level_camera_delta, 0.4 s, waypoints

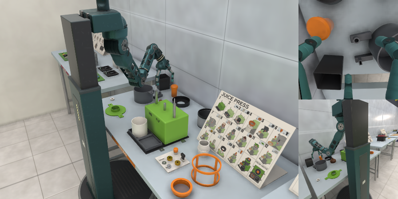R 80 733 1691, 0 100 0, -100 0 6, 120, tips 0 -68 153, 59 34 152, -59 34 153. Base. Camera 860, -1 46 89, 100 2 0

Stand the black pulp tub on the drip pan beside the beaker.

R502489524500499501501t500500500i500500500m500500500 B501500500
